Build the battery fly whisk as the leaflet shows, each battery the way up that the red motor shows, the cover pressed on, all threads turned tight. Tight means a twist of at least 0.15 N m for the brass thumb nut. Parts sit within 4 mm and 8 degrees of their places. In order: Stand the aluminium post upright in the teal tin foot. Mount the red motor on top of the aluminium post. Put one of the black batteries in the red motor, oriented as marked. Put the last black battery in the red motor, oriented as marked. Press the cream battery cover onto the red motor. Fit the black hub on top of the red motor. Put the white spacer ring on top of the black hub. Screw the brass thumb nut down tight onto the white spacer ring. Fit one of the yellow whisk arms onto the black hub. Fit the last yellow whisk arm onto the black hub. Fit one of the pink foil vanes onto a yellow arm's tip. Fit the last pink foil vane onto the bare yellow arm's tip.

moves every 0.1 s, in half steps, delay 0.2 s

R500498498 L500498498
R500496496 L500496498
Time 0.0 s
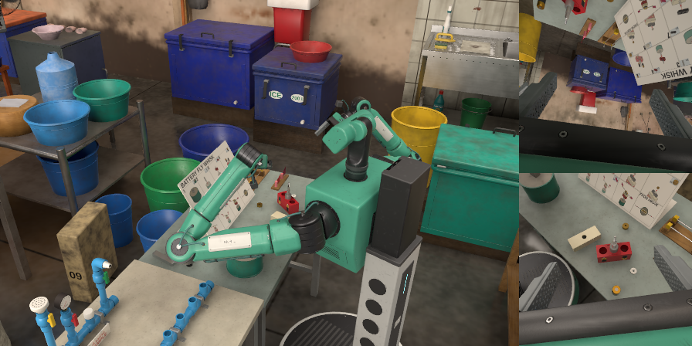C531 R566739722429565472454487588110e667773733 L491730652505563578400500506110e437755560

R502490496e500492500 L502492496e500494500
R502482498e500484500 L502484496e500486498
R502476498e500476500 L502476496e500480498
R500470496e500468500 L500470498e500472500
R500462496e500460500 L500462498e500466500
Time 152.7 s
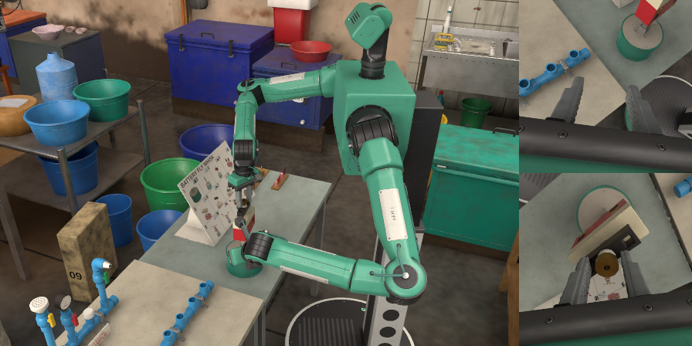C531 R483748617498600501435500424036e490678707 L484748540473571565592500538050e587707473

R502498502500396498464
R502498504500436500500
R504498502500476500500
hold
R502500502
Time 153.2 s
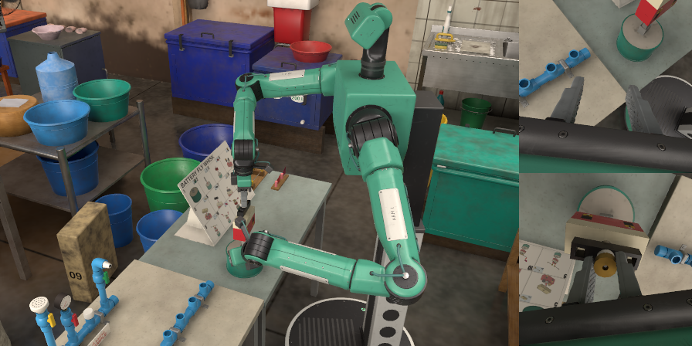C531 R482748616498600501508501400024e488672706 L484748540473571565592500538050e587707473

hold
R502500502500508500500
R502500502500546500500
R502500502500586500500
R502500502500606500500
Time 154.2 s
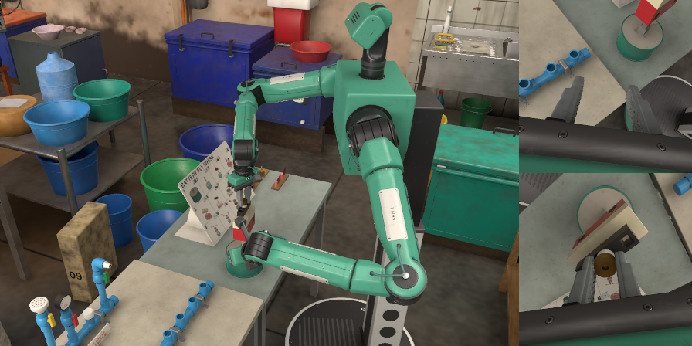C531 R483748616499600501419499442023e490678707 L484748540473571565592500538050e587707473

R502500502498612502500
R500500502498612502500
R500500502500610502500
R500500502500610502500
R500500504500610502500
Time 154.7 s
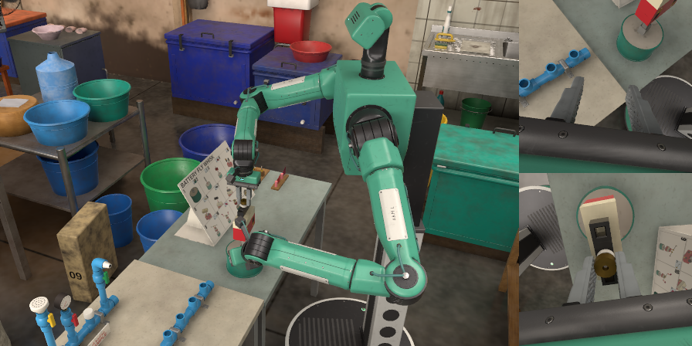C531 R483748616499600501408499539023e493687707 L484748540473571565592500538050e587707473

R502500504500610502500
R502500504500610502500
R502500504500610502500
R500500502500612502500
R502502502500612500500
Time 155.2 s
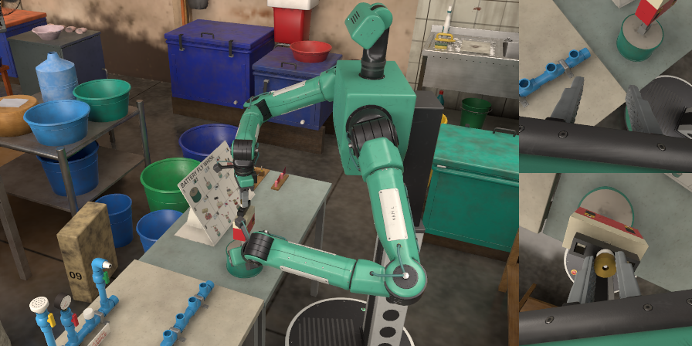C531 R483748616499600501485499599023e496696707 L484748539473571565592500538050e587707473

R502502502500610500500
R502502502500610502500
R502502502500610502500
R502502502500610500500
R500502502498610500500
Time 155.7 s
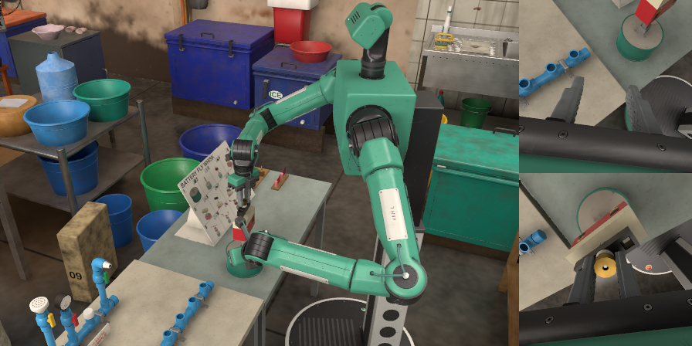C531 R483748616498600501577500564023e502706705 L484748540473571565592500538050e587707473

R500502504498604502500
R502502504500566502500
R502502502
hold
hold
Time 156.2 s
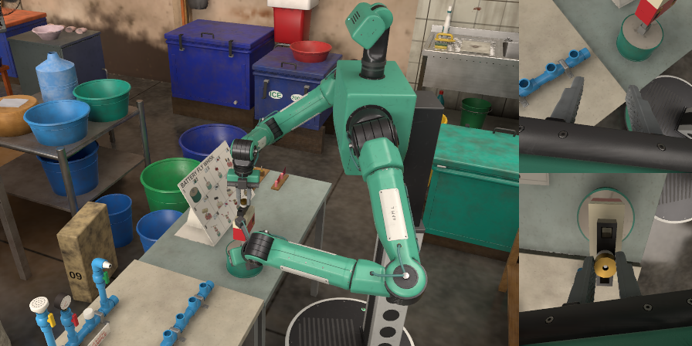C531 R483748616499600501599501490023e508717702 L484747539473571565592500538050e587707473

R500500502500500502513
R500500502500492502500
R502498502500454500500
R502496502500414500500
R502498502500396502500
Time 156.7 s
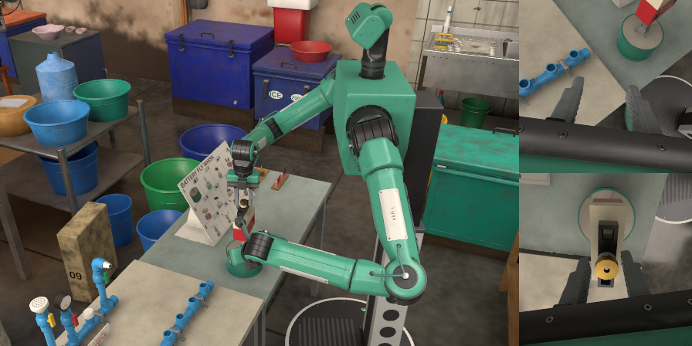C531 R482748616499600501600501496036e508717702 L484748540473571565592500538050e587707473

R504498500500392500500
R504498502502392500500
R502498502500392500500
R502498502500392500500
R502498502500392500500
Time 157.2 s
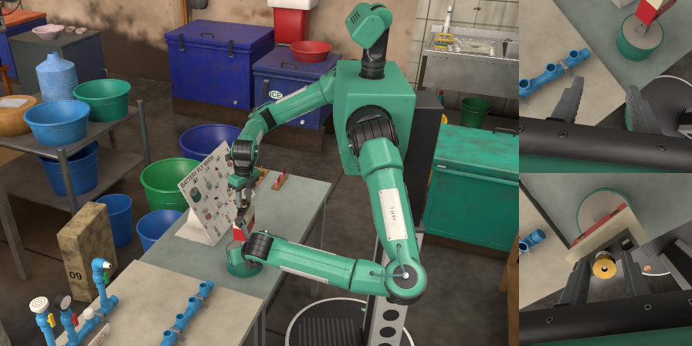C531 R483748617498600502561500579036e502706705 L484748540473571565592500538050e587707473

R504498502500392500500
R502498502500392500500
R502498500500392500500
R502498502502392500500
R502498502502392500500
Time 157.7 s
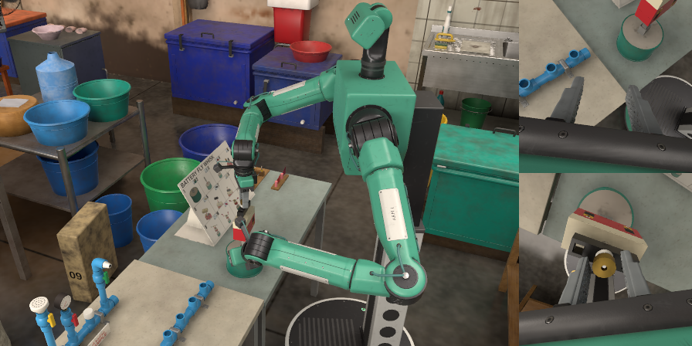C531 R482748616498600501466498594036e496696707 L484748540473571565592500538050e587707473

R502498502500392500500
R502498502500392500500
R504498502500392500500
R504498502500392498500
R502498502502394500500
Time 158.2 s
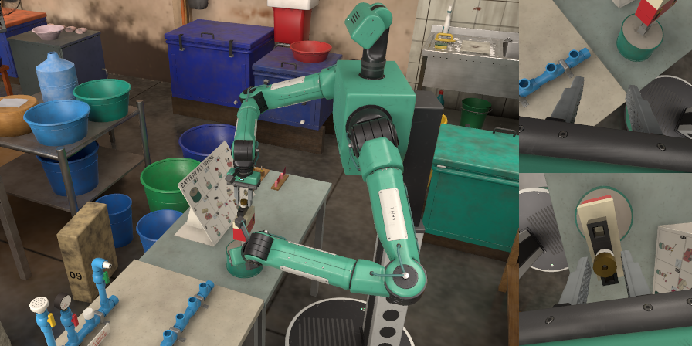C531 R482748616498600501402498522036e493686707 L484748540473571565592500538050e587707473

R502498500502394500500
R502498502500392500500
R502498502500392498500
R502498502500400500500
R502498502500436500500
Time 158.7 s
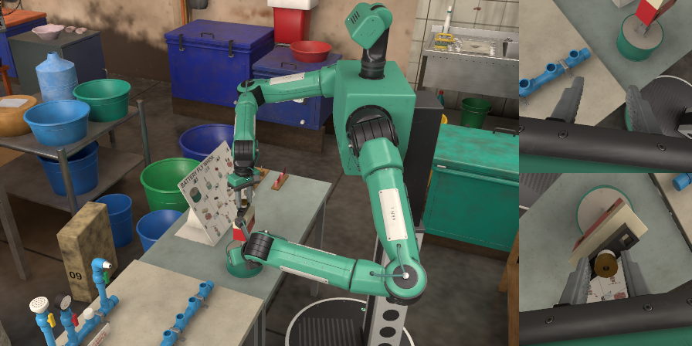C531 R482748616498600501428499430036e490679707 L484748539473571565592500538050e587707473

R504498502500476500500
hold
R502498502500500500464
hold
hold
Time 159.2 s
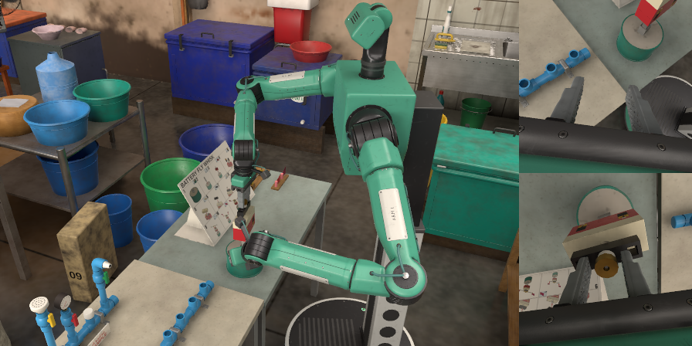C531 R483748616498600501460500408036e489675706 L484748540473571565592500538050e587707473

hold
hold
hold
R502498502500508500500
R502498502500544500500
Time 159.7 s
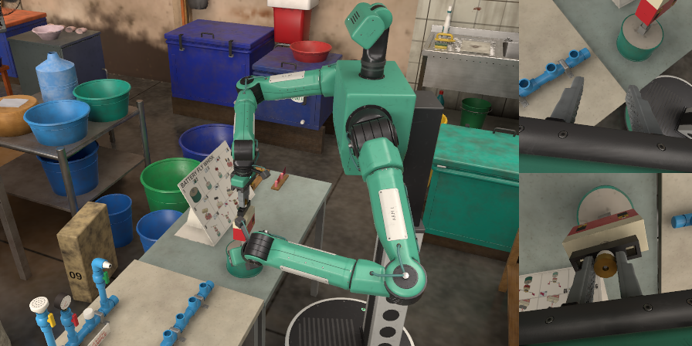C531 R482748616498600501460500408025e489675706 L484748540473571565592500538050e587707473

R502498502500584500500
R502498502498604502500
R502498502498608502500
R502498502498608502500
R502498502498608502500
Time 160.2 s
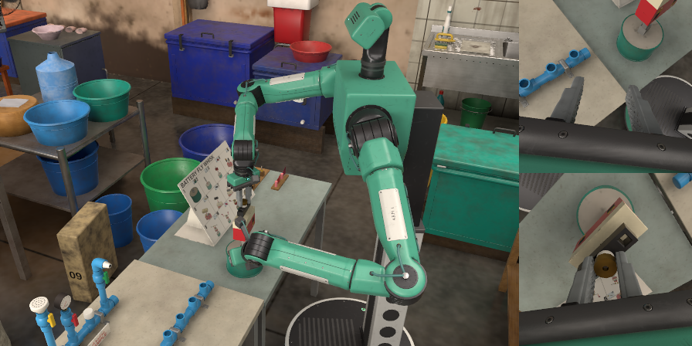C531 R482748616499600501420500440025e490679707 L484748539473571565592500538050e587707473

R502498502500608502500
R500498502500608502500
R502498502498608502500
R502498502498604502500
R502498504500578502500
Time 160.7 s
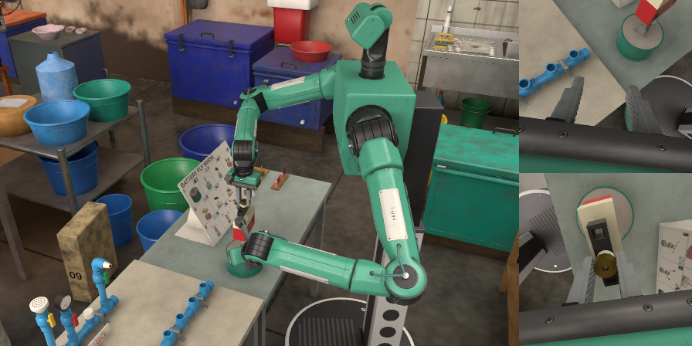C531 R483748616499600501410498544025e493687707 L484748539473571565592500538050e587707473

R500498502500550500500
R500498502500536500500
R502498502500534502500
R502498502500534502500
R502498504500534502500
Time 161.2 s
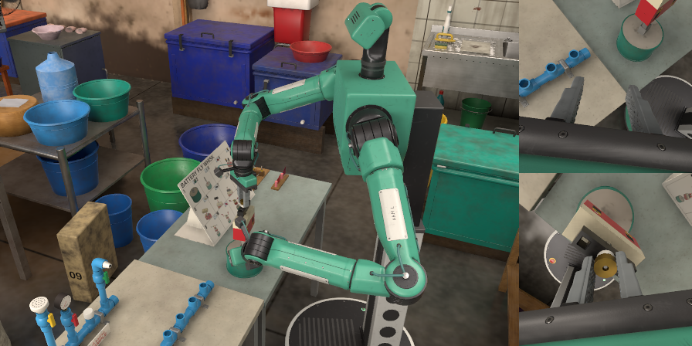C531 R482748616499600501449499586025e495693707 L484748539473571565592500538050e587707473

R502498504500534502500
R502498502500534502500
R502498502500532500500
R502498502500532500500
R502498502500534500500
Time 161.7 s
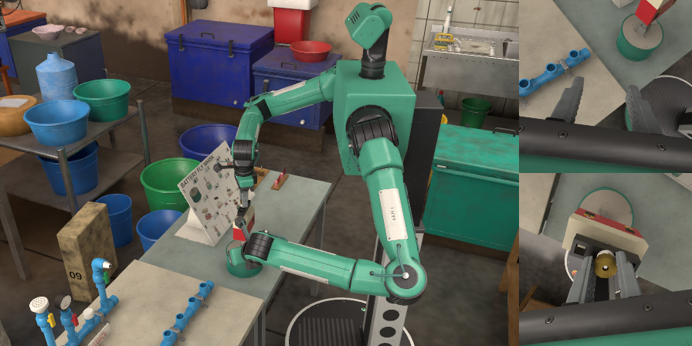C531 R483748616498600501479499598025e496696707 L484748540473571565592500538050e587707473

R502498502500534502500
R502498502500534502500
R502498502500534500500
R502498502500526500500
R502498502500516500500
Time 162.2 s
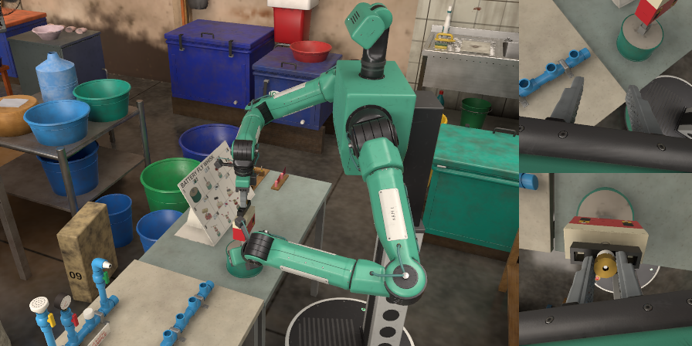C531 R483748616498600501509499600025e498699707 L484748540473571565592500538050e587707473

R502498502500496500500
hold
hold
hold
hold
